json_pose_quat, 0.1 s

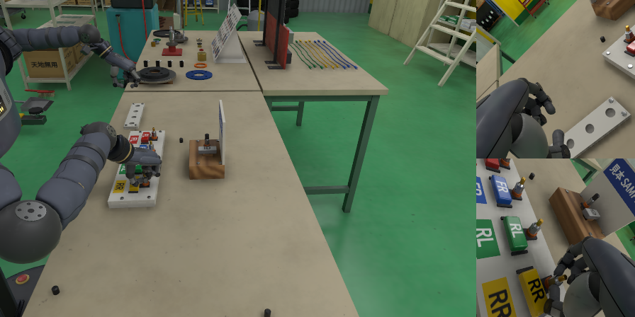R 446 -84 37, 5 2 -100, 82 57 5, 5, tips 17 32 107, 18 60 109, 7 45 64, -10 41 57, -22 41 52. L 401 419 123, 5 -1 -100, -96 26 -6, 14, tips 17 -27 106, 18 -67 108, 7 -44 74, -10 -40 66, -21 -39 60. Base. Camera 478 -925 621, 22 82 -52, 97 -24 3
{"right": {"position": [0.446, -0.084, 0.037], "rotation": [0.017, 0.461, 0.887, 0.021], "gripper": 0.005, "thumb": [0.017, 0.032, 0.107], "index": [0.018, 0.060, 0.109], "middle": [0.007, 0.045, 0.064], "ring": [-0.010, 0.041, 0.057], "little": [-0.022, 0.041, 0.052]}, "left": {"position": [0.401, 0.419, 0.123], "rotation": [0.019, -0.607, 0.794, -0.021], "gripper": 0.014, "thumb": [0.017, -0.027, 0.106], "index": [0.018, -0.067, 0.108], "middle": [0.007, -0.044, 0.074], "ring": [-0.010, -0.040, 0.066], "little": [-0.021, -0.039, 0.060]}, "base": [0.000, 0.000, 0.000]}

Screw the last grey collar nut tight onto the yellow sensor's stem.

{"right": {"position": [0.447, -0.084, 0.037], "rotation": [0.013, 0.429, 0.903, 0.024], "gripper": 0.013, "thumb": [0.017, 0.026, 0.108], "index": [0.017, 0.067, 0.108], "middle": [0.007, 0.044, 0.066], "ring": [-0.010, 0.040, 0.059], "little": [-0.021, 0.040, 0.052]}, "left": {"gripper": 0.013, "index": [0.017, -0.067, 0.108], "middle": [0.007, -0.044, 0.073]}}
